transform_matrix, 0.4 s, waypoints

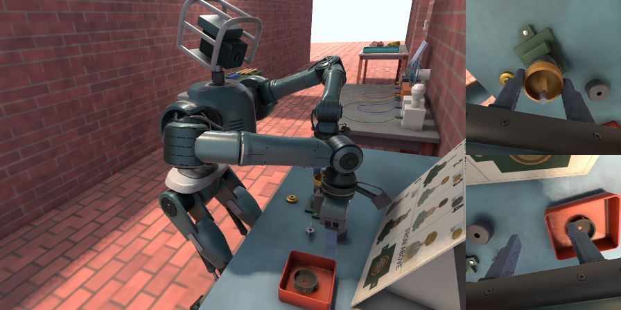R 511 -286 92, 0 0 -100, 11 -99 0, 66. L 415 -43 102, 0 0 -100, 79 -61 0, 51. Base. Camera 619 -831 544, -50 76 -41, 85 53 -5
right matrix: 0.994 0.106 0.003 0.511 0.106 -0.994 -0.002 -0.286 0.002 0.002 -1.000 0.092; gripper: 0.066
left matrix: 0.611 0.792 -0.001 0.415 0.792 -0.611 -0.003 -0.043 -0.003 0.001 -1.000 0.102; gripper: 0.051
base: 0.000 0.000 0.000

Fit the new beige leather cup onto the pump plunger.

right matrix: 0.994 0.105 0.003 0.511 0.105 -0.994 -0.001 -0.286 0.003 0.002 -1.000 0.092
left matrix: 0.611 0.791 -0.001 0.416 0.791 -0.611 -0.004 -0.043 -0.004 0.002 -1.000 0.090; gripper: 0.050
